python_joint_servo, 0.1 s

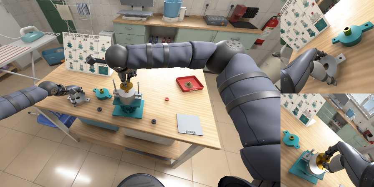R joints 98 13 -92 100 60 -95 99, 541 16 221, 1 0 -100, 97 -23 1, 13, tips 15 30 124, 24 58 125, 6 59 125, -10 43 56, -22 42 51. L joints 73 55 -93 78 74 -36 17, 639 343 22, 0 0 -100, -97 24 0, 89, tips 15 7 124, 21 -99 126, 4 -95 125, -12 -92 121, -28 -98 106. Torso joints 755. Base. Head -6 48. Camera 129 -9 585, 67 -7 -74, -11 -99 0
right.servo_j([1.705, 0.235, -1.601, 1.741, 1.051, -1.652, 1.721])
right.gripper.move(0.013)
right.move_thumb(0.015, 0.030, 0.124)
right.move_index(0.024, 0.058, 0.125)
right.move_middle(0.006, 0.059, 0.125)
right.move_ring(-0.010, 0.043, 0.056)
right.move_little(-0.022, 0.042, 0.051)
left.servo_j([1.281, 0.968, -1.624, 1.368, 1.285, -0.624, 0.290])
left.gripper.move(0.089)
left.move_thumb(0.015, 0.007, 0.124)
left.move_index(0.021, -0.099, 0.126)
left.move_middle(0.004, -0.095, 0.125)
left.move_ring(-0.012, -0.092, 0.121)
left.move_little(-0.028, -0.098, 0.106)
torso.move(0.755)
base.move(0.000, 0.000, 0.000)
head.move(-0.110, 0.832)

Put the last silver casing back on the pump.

right.gripper.move(0.001)
right.move_thumb(0.017, 0.049, 0.118)
right.move_index(0.021, 0.046, 0.121)
right.move_middle(0.006, 0.051, 0.122)
right.move_little(-0.021, 0.041, 0.052)
left.gripper.move(0.069)
left.move_thumb(0.016, -0.030, 0.125)
left.move_index(0.020, -0.086, 0.128)
left.move_middle(0.004, -0.087, 0.125)
left.move_ring(-0.012, -0.096, 0.121)
left.move_little(-0.028, -0.096, 0.107)
